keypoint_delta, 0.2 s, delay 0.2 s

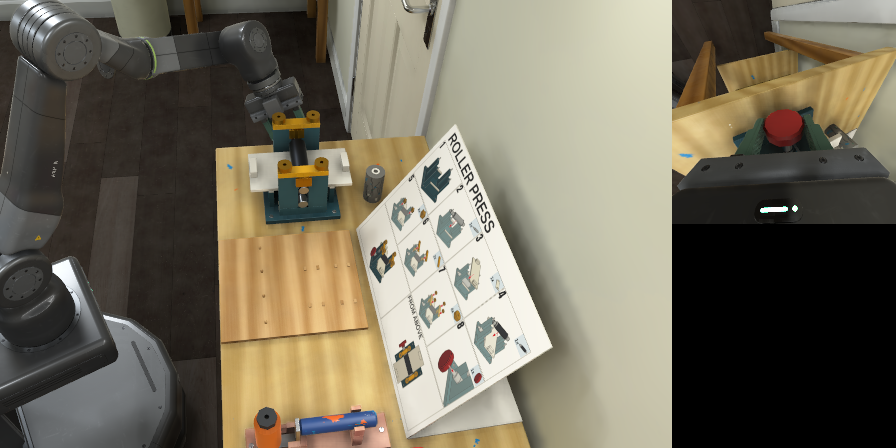R -46 894 961, 42 86 -27, 91 -40 13, 54. Base. Camera 937, 4 77 63, 100 -5 0

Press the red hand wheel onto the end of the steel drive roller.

R500500501485506497514493501 B500500500
